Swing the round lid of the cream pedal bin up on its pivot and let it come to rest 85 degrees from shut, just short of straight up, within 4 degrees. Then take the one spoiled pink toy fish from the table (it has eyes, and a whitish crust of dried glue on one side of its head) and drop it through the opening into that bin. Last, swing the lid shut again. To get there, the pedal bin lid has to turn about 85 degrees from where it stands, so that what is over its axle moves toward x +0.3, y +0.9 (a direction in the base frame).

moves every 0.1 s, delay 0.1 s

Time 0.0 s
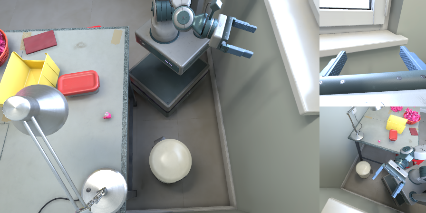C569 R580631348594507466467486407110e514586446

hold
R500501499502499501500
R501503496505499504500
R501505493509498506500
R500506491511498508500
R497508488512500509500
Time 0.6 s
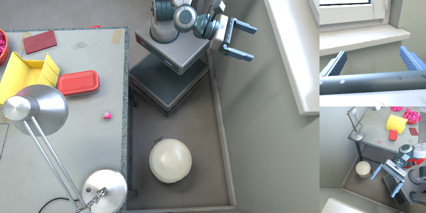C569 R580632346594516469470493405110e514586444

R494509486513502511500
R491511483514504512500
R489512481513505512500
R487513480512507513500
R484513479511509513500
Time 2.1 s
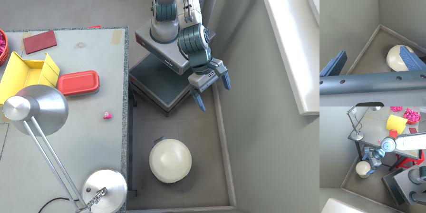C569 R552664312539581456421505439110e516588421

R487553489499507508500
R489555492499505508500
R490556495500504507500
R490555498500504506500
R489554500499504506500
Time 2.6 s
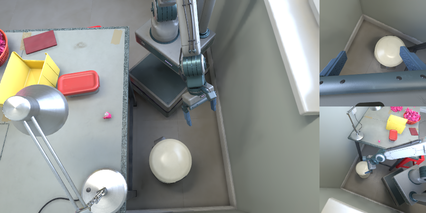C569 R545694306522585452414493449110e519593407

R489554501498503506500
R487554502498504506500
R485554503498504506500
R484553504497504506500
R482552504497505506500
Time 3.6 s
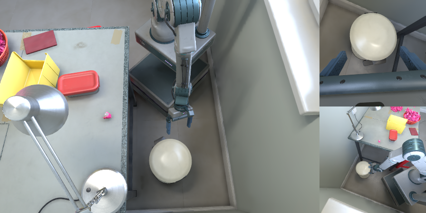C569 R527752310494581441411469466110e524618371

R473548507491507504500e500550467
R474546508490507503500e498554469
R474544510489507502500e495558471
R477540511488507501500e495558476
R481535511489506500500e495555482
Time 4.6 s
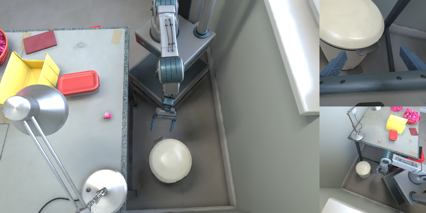C569 R506789319477558422409459497110e517669347

hold
R500502500499500500460
R497508499498501500460
R493516497497502500460
R490524496496503499460
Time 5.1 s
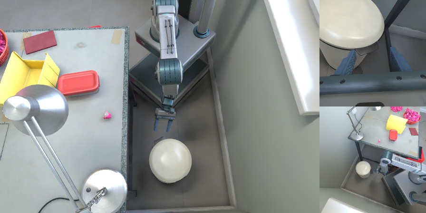C569 R506791319476557421409459498069e516672346

R489528496495503499460
R490531494494503499475e479541501
R492531492494502499500
R496527489496502500500
R502520487498501500500
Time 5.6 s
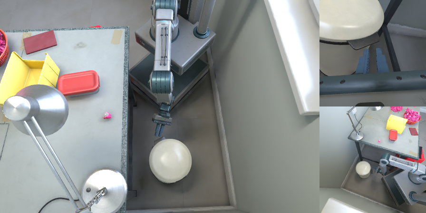C569 R500808315473549417408461507013e508692347

R504515488
R504509491
R503498495500499499500
R501489499501498499500
R500481500502497499500e499478497
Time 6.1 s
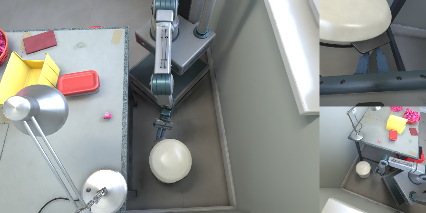C569 R502813310473548417408462508013e509698347

R500476499502497498500e498472497
R501471497503496497500e495466498
R502468496504495497500
R503463493504494497500e475456503
R504459490504494496500e475451506
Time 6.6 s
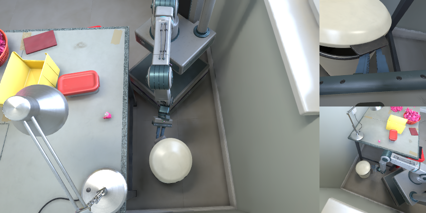C569 R503797309482554418406465498013e506681346

R506456486505493495500e486445509
R510456482506492495500
R511458479506492495500
R512458477505492495500
R512460476506493495500
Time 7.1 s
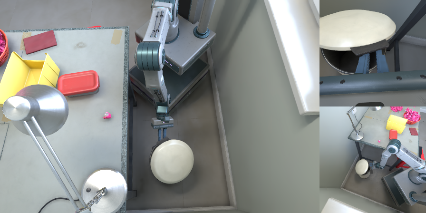C569 R507774300498563422405475482013e497653352

R513463474506493495500e486465518
R516466471506492495500e484474516
R517469468506492494500e482483514
R519472465506492494500e481492510
R519476464506492494500
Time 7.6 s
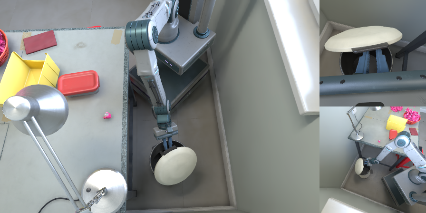C569 R515756285515571431407487466013e491636361

R520480464506493494500
R519484467505494495500
R517488470504495496500
R514491473503496497500
R513495477502498498500
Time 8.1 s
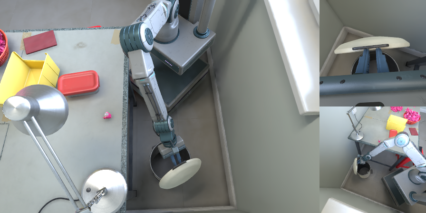C569 R525747266529575441411499455013e486640360

R511496481501500500500
R509497485501500500500
R506498489
R502499494500500500500
hold
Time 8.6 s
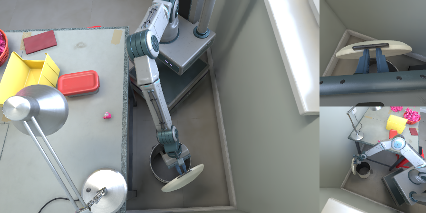C569 R529745258530576443411501454013e491645356

hold
hold
R495493508500502500500
R490485517500504500500
R486476522500506501500
R484471524501509501508
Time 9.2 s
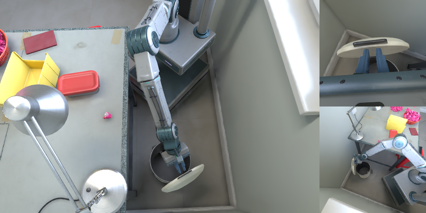C569 R527742261528576442410500457013e491640359

R482463524501512500500
R480457522501516500518
R481457517501518500500
R483458513500519501526
R481460511500519501500e550470528
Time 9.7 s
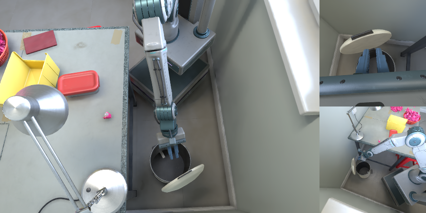C569 R518724272515577438403500477013e501616373

R480461512500519500508e553476527
R477463514500519500500e553482526
R476465516500519500506e551488525
R472468518500520500500
R469472521500520501504e547500519
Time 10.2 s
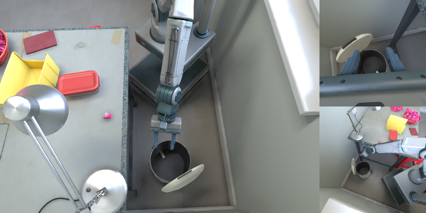C569 R506701281490577437401501516053e527604387

R466476524501519501500e545505515
R463480527501519501503e542509511
R458485529500519501500e536512505
R456490532500518501500e532515500
R455496533500517501500e527517494
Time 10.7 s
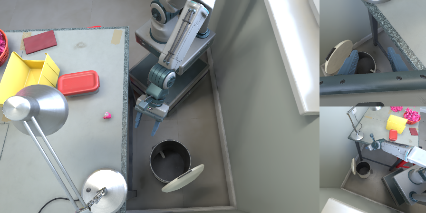C569 R487689295469577445413501550060e548606395

R456499532500515501500e520518490
R461501529500513500500e510513490
R467501525500511500500e501506493
R473501520501509501500e498502494
R480501515501506501500e498502495
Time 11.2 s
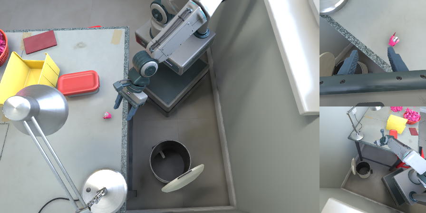C569 R465689312455577455430501571060e555612392

R489501508500504500500e499502497
hold
hold
hold
R494505500
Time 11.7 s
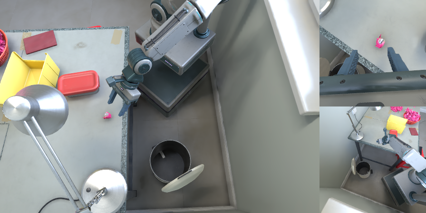C569 R460689316452577458435500576060e554612390

R487512500
R481518499
R480521497
R482521495
R486519494
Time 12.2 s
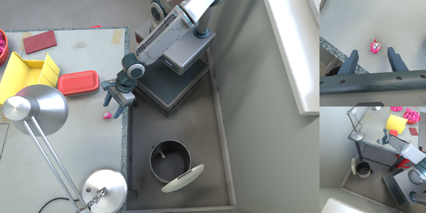C569 R452696316452577458434500576060e545611386

R490514494
R493510495
R497505497
R499502499
hold
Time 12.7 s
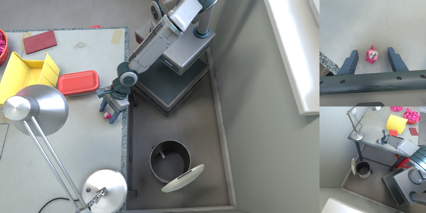C569 R447703313452577458434500575060e537612381

R500500500500500500460
R500500500500500500460
R500500500500500500460
R500499500500500500473
hold
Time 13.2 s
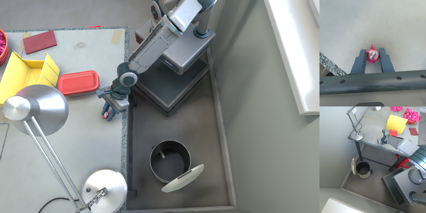C569 R447704313452577458434500575026e537612381

R500500500
hold
hold
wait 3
R502491499
R504481498
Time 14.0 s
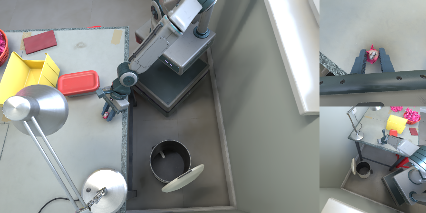C569 R447703313452577458434500575026e537612381

R509474496500499501500
R514471493501497501500
R527472488501493501500
R538479483502489502500
R545489480503486504500
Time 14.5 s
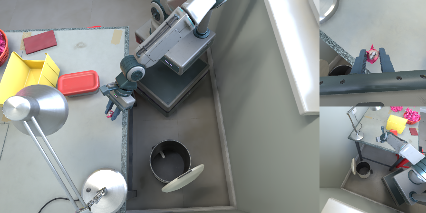C569 R455690309454577456430499572026e547612385

R548500478503484504500
R548508479503483504500
R545512480503482504500
R542517481502482504500
R538521483502482504500
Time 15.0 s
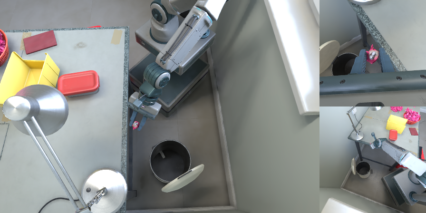C569 R482691296463577447411488544026e555612391

R534525485502482504500
R532529486502482504500
R529533488502482504500
R526535489502483504500
R519531492502486504500
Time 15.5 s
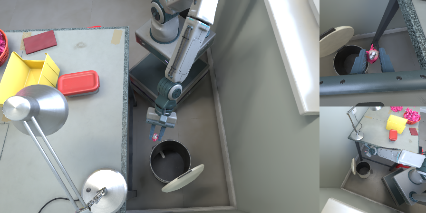C569 R500708288476576440403479512026e545609388

R513525495502489503500
R511521496501491502500
R512523495501490502500
R514534494501486503500
R516545493501483504500
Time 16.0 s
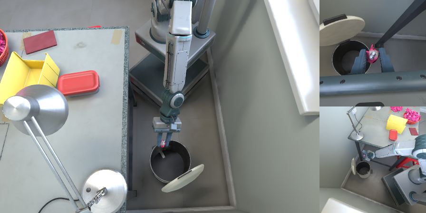C569 R507722285484577438404472490026e523609380

R515549492501483503500
R515552494501483504500
R511554495501483504500
R509554497501483504500
R507554498501484504500
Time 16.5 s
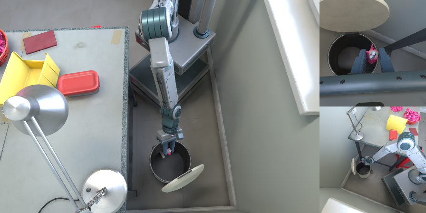C569 R514750281498577437415465461026e503627364

R505555498500485504500
R504555499500485504500
R503554500501485504500
R502553500501486503500
R502550500501487503500
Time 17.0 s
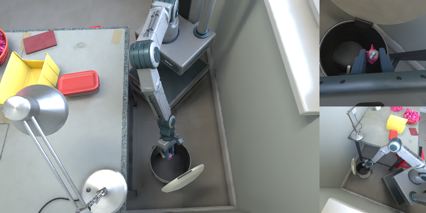C569 R517779280510579439433460438026e492653353

R502543501500488503500
R501536501500490503500e496534496
R500528500500493502500
R501520500500495501529
R500510501
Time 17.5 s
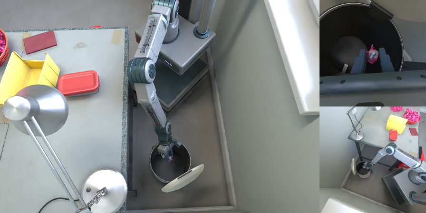C569 R517799280517580442447457427026e487674350

R500502500500499501500
hold
R500500500
hold
hold
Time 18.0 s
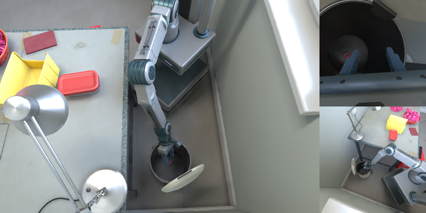C569 R517801280517580442449457426055e487677350

hold
R500498500
R501489499500497501500
R502478498499494503500
R502468496498491505500
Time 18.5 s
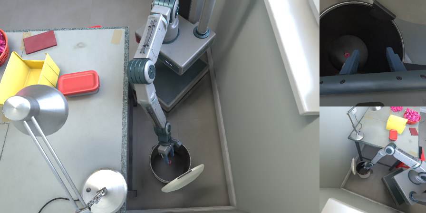C569 R518799280518580442450457425055e487675350

R502462496499489506500
R502455496499488506500
R503450495498487507500
R503449495497486508500
R504449495497485508500
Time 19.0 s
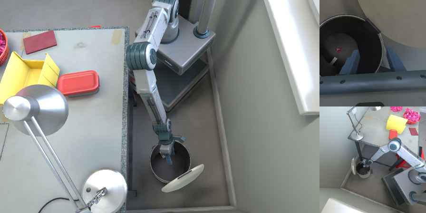C569 R519774277520580444475449418055e489656353

R503449494498485507500
R503449493498486507500
R505450491498485508500
R507454489498485508500
R509462483498485508500
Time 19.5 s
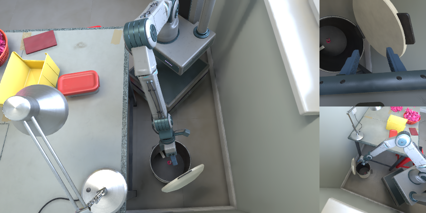C569 R521749274523581446504444417055e490636361

R512471479497485508500
R514482476498487507500e502508495
R513490476498490505500e503514491
R512497479498492504500e505516489
R511500483499494503500
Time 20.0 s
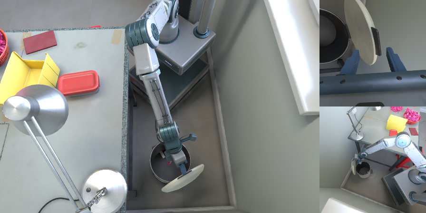C569 R527735261525582450533444424055e491636360

R505502490499497502500
hold
R500499500
hold
R500501500
R501506498
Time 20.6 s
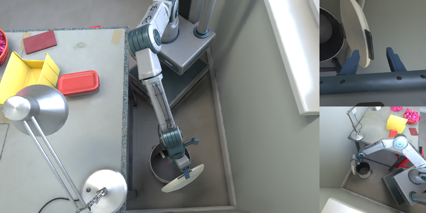C569 R529736258525583450538444427055e493640358

R502513496
R503519495
R503522495
R502519497
R500514500
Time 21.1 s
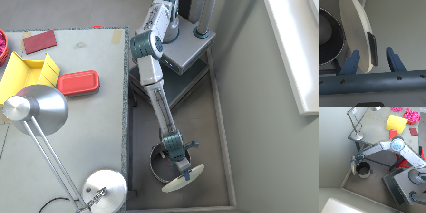C569 R530743255525583450538444426055e495646355

R497507506499501501500
R493503513497502501500
R489501520495503502500
R485504526494503502500
R484506530494504502500
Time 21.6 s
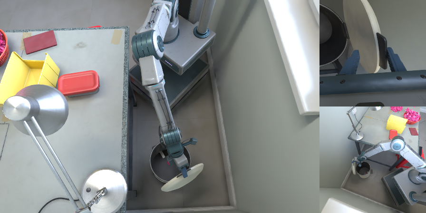C569 R528748260523581446537441428055e496643356

R482509533493505503500
R482513535492505503500
R481517535492505503500
R480521534492506503500
R481525533492506503503e519511493
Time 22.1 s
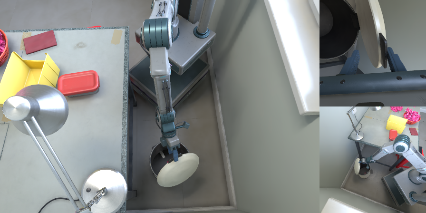C569 R520753277515574435534434433055e505633359

R482530530493506503500
R485533527493506503504
R487536525492506503500
R487538523492507503500
R489538520492507502500
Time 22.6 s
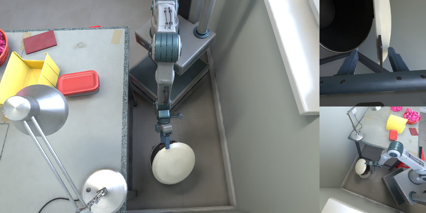C569 R510770295502563422531426441061e512646353

R492536516493506502500e506548487
R494534513494505502500e506545490
R495532510494504501500e504542493
R496529507495503500500
R498525504497501499500
